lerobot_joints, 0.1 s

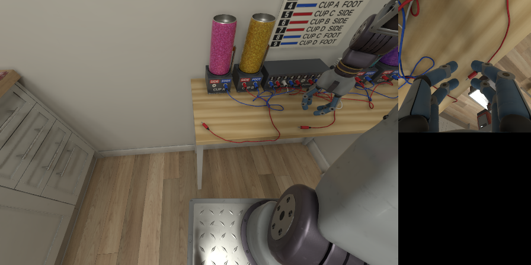R joints 31 24 115 0 41 101, 717 -251 79, 1 0 -100, -68 -73 -1, 22, tips 18 -19 147, 18 19 147, -18 19 147, -18 -19 147. Torso joints 353. Base. Head 0 55. Camera 304 190 493, 58 0 -82, 0 -100 0
{"j1.pos": 31.3, "j2.pos": 23.5, "j3.pos": 115.2, "j4.pos": 0.4, "j5.pos": 40.9, "j6.pos": 101.4, "grip.pos": 18, "thumb_x.pos": 18.3, "thumb_y.pos": -19.0, "thumb_z.pos": 146.8, "index_x.pos": 18.4, "index_y.pos": 19.3, "index_z.pos": 146.9, "middle_x.pos": -18.4, "middle_y.pos": 19.0, "middle_z.pos": 146.5, "ring_x.pos": -18.4, "ring_y.pos": -19.1, "ring_z.pos": 146.5, "t1.pos": 352.6, "forward.pos": 0.0, "left.pos": 0.0, "turn_left.pos": 0.0, "pan.pos": 0.0, "tilt.pos": 54.8}

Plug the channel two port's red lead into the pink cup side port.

{"j1.pos": 33.6, "j2.pos": 22.5, "j3.pos": 118.0, "j4.pos": 0.1, "j5.pos": 39.0, "j6.pos": 125.3, "grip.pos": 18, "thumb_x.pos": 18.2, "thumb_y.pos": -19.3, "thumb_z.pos": 146.2, "index_x.pos": 18.4, "index_y.pos": 18.8, "index_z.pos": 146.8, "middle_x.pos": -18.4, "middle_y.pos": 19.2, "middle_z.pos": 146.2, "ring_x.pos": -18.4, "ring_y.pos": -19.2, "ring_z.pos": 146.5, "t1.pos": 352.6, "forward.pos": 0.0, "left.pos": 0.0, "turn_left.pos": 0.0, "pan.pos": 0.0, "tilt.pos": 54.8}
